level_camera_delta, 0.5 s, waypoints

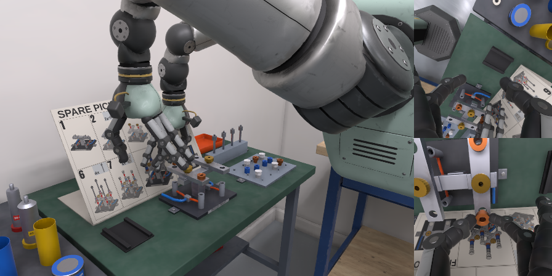R -84 334 800, -1 100 -1, -65 -1 -76, 16, tips 0 -19 145, 23 82 144, 0 16 146, -23 87 142. L -127 241 567, -1 100 0, -96 -1 26, 50, tips 0 35 145, 23 -99 133, 0 -33 147, -23 -96 135. Base. Camera 463, 1 33 94, 100 -2 0

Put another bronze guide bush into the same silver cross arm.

R500512500500500499486t500508497i500500500m500487495r500500500 L500500500500498499501t500500500i500495495m500499500r500496496 B500500500
